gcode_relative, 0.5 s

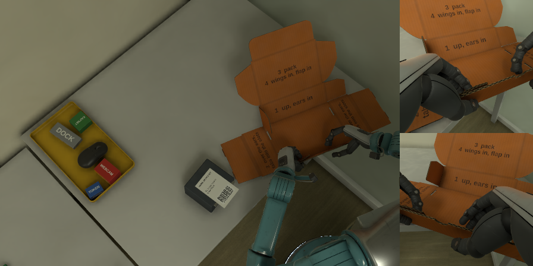R 420 -30 816, 0 61 -79, 100 0 0, 26, tips 15 26 124, 21 67 125, 4 67 125. L 425 83 804, -6 -61 -79, -100 7 2, 9, tips 16 -37 123, 21 -62 124, 4 -60 125. Base. Camera 74 564 2180, 38 -14 -92, -38 -93 -1

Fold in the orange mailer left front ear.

T1 G91 G1 X0.0 Y-0.2 Z-0.3 A0.0 B0.0 C0.0 S25.8
T2 G91 G1 X-0.5 Y-0.1 Z0.1 A0.0 B0.0 C0.0 S0.0
T2 M100 (thumb) 0.1 -1.7 -0.1
T2 M100 (index) 0.0 3.2 -1.1
T2 M100 (middle) -0.3 3.5 -1.6
